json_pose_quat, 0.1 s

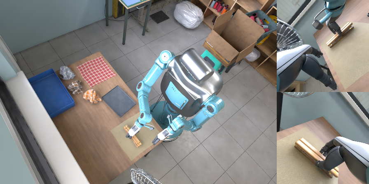R 562 17 44, 0 0 -100, 100 0 0, 26, tips 16 25 124, 22 66 126, 4 67 125. L 422 162 89, 0 0 -100, -100 0 0, 96, tips 15 12 123, 21 -106 124, 4 -106 125. Base. Camera 948 261 1505, -39 -31 -87, -78 61 13
{"right": {"position": [0.562, 0.017, 0.044], "rotation": [0.001, -0.708, -0.706, 0.002], "gripper": 0.026, "thumb": [0.016, 0.025, 0.124], "index": [0.022, 0.066, 0.126], "middle": [0.004, 0.067, 0.125]}, "left": {"position": [0.422, 0.162, 0.089], "rotation": [0.000, -0.707, 0.707, -0.001], "gripper": 0.096, "thumb": [0.015, 0.012, 0.123], "index": [0.021, -0.106, 0.124], "middle": [0.004, -0.106, 0.125]}, "base": [0.000, 0.000, 0.000]}

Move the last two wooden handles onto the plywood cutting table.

{"right": {"position": [0.563, 0.016, 0.040], "rotation": [0.001, -0.714, -0.700, 0.002], "gripper": 0.011, "thumb": [0.018, 0.051, 0.116], "index": [0.021, 0.047, 0.120], "middle": [0.005, 0.059, 0.122]}}
